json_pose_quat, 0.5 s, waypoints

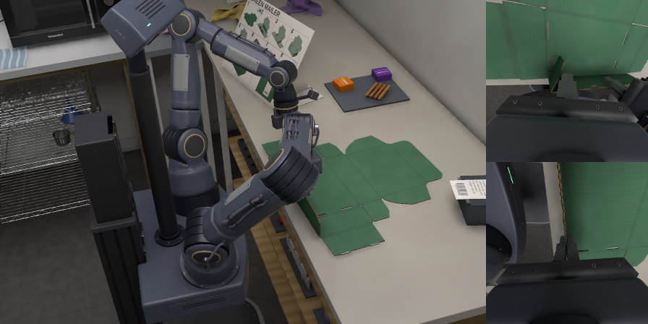R 335 -61 49, 0 1 -100, 99 11 0, 3. L 359 87 91, 3 -27 -96, 11 -96 27, 0. Base. Camera -16 -1250 1109, 13 79 -60, 97 -22 -7
{"right": {"position": [0.335, -0.061, 0.049], "rotation": [0.000, -0.666, -0.746, -0.003], "gripper": 0.003}, "left": {"position": [0.359, 0.087, 0.091], "rotation": [0.138, 0.989, 0.056, 0.007], "gripper": 0.000}, "base": [0.000, 0.000, 0.000]}

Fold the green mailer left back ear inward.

{"right": {"position": [0.335, -0.061, 0.104], "rotation": [0.000, -0.665, -0.747, 0.000], "gripper": 0.000}, "left": {"position": [0.421, 0.189, 0.115], "rotation": [0.249, 0.967, 0.056, 0.011]}}
